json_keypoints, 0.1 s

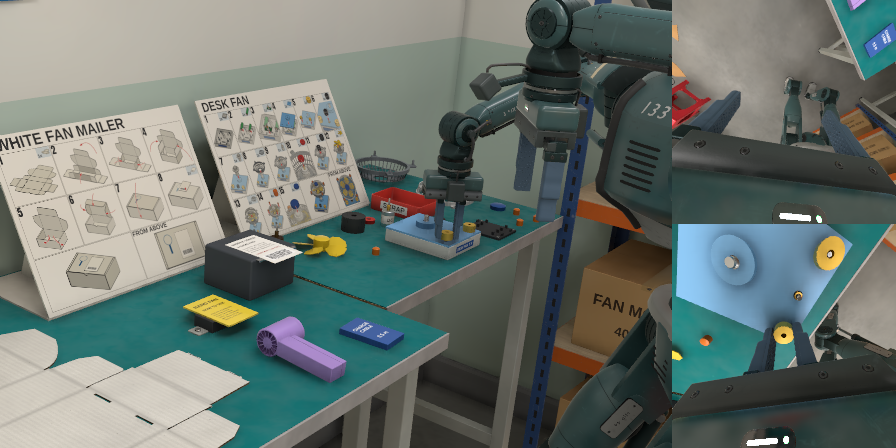R 301 -427 53, -1 0 -100, -100 -2 1, 24. L 329 256 345, 0 0 -100, 0 -100 0, 110. Base. Camera 638 1371 679, -6 -94 -33, -100 4 8
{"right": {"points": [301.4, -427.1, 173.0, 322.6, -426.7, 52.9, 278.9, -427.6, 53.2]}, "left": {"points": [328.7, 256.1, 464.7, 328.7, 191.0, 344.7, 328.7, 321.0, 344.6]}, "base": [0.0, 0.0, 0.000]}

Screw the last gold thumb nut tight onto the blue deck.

{"right": {"points": [301.5, -426.9, 170.1, 310.9, -427.3, 50.0, 290.6, -427.8, 50.1]}, "base": [-0.1, 0.0, 0.000]}
